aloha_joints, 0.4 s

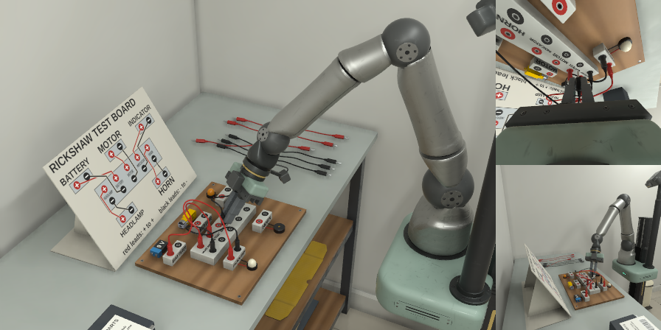R joints -23 16 -2 122 57 22 -84, 496 249 97, 33 45 -83, -81 59 0, 10. Torso joints 440. Camera -100 1265 1048, 39 -73 -56, -89 -46 -2
[-0.394, 0.281, -0.028, 2.130, 1.002, 0.379, -1.461, 0.09, 0.440]

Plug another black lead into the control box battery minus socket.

[-0.347, 0.321, 0.039, 2.134, 1.126, 0.344, -1.601, 0.00, 0.440]
